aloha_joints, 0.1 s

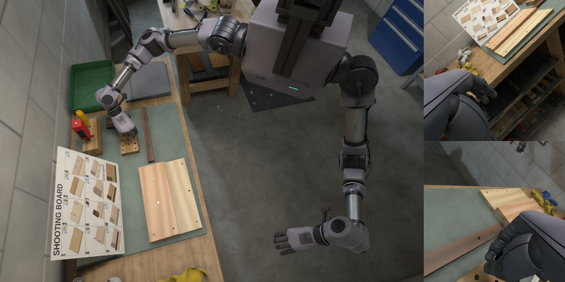R joints -16 68 76 111 -68 -95, 306 -579 99, -1 0 -100, 39 92 -1, 0, tips 16 40 125, 21 54 125, 5 53 126, -12 42 58, -28 40 52. L joints 15 27 85 -121 84 117, 488 249 161, 0 0 -100, -47 88 0, 88, tips 15 5 124, 25 -98 126, 5 -98 125, -15 -99 122, -38 -94 107. Torso joints 779. Base. Camera 725 5 1109, -46 -18 -87, -40 92 2
[0.263, 0.463, 1.485, -2.108, 1.463, 2.042, 0.92, 0.015, 0.005, 0.124, 0.025, -0.098, 0.126, 0.005, -0.098, 0.125, -0.015, -0.099, 0.122, -0.038, -0.094, 0.107, -0.276, 1.184, 1.335, 1.943, -1.192, -1.657, 0.00, 0.016, 0.040, 0.125, 0.021, 0.054, 0.125, 0.005, 0.053, 0.126, -0.012, 0.042, 0.058, -0.028, 0.040, 0.052, 0.779, 0.000, 0.000, 0.000]

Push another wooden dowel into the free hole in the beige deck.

[0.263, 0.463, 1.485, -2.108, 1.463, 2.043, 0.92, 0.015, 0.004, 0.125, 0.025, -0.098, 0.126, 0.005, -0.098, 0.126, -0.015, -0.099, 0.122, -0.039, -0.096, 0.106, -0.222, 1.118, 1.455, 1.818, -1.167, -1.482, 0.00, 0.016, 0.049, 0.122, 0.021, 0.051, 0.124, 0.005, 0.047, 0.123, -0.012, 0.042, 0.058, -0.028, 0.040, 0.051, 0.779, 0.000, 0.000, 0.000]
